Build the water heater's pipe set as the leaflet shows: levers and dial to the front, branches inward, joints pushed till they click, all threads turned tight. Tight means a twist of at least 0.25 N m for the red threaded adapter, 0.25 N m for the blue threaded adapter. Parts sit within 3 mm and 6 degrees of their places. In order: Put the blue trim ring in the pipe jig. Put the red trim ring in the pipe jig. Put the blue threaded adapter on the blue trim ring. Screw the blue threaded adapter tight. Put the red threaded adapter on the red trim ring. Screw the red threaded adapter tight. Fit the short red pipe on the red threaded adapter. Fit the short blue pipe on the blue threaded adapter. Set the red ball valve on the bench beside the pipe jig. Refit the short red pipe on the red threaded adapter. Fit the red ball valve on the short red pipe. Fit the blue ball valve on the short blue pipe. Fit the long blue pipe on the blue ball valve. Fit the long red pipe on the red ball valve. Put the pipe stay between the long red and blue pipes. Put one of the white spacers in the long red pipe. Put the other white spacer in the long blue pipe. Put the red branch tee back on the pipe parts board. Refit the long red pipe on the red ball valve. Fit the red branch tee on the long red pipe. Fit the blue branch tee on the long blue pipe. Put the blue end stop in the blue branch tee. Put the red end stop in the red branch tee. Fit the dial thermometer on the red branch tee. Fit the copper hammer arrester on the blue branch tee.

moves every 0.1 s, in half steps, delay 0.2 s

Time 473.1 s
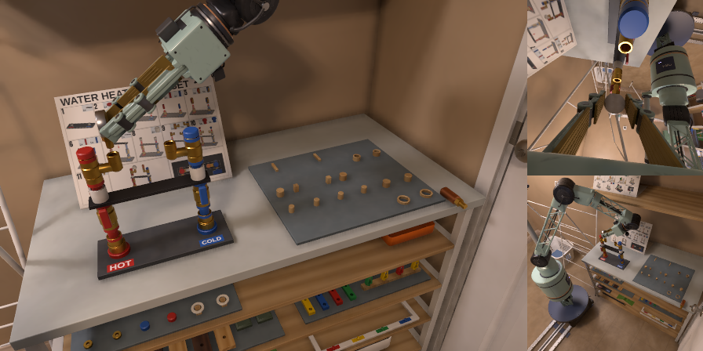C534 R429574412424558470536500407048e434461357

R501518502
R501514502
R500510500
R500510500
R500508500
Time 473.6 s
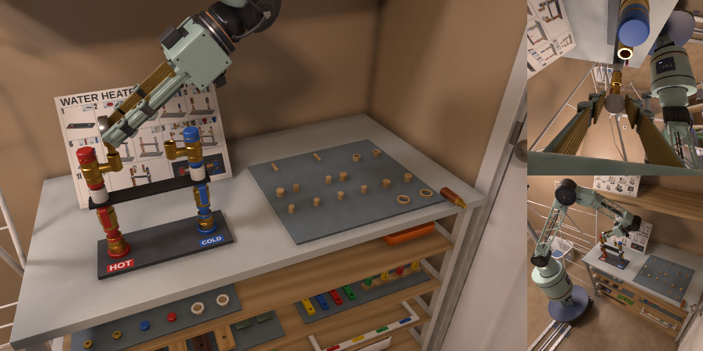C534 R429578412423557470536500407048e436463359

R500508500
hold
hold
hold
R500504500
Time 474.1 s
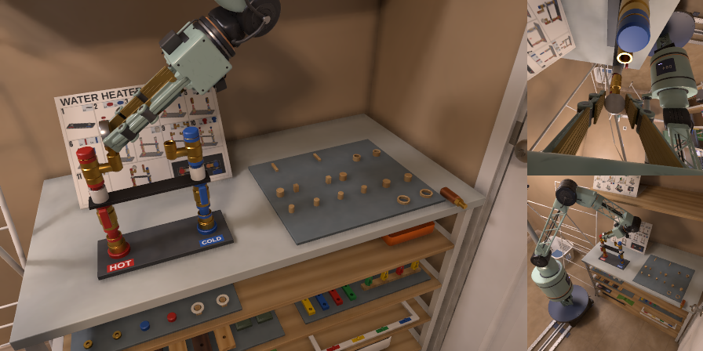C534 R429579412424557470536500407048e436464360

R500508500
R500508500
R500506500
R500504500
hold
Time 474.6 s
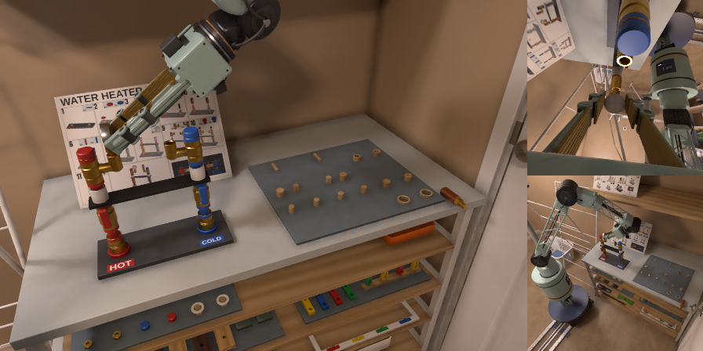C534 R429581412424557470536500407048e437464360

R500502500
hold
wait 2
R500500500500500500513
hold
hold
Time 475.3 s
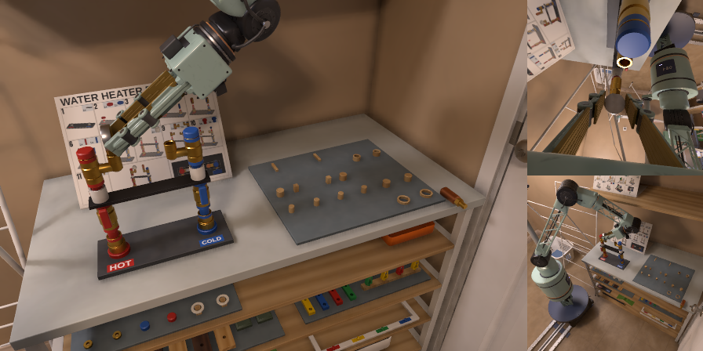C534 R429581412424557470536500407048e437465360

hold
hold
hold
R507494502
R519486507
R528480511499504498500
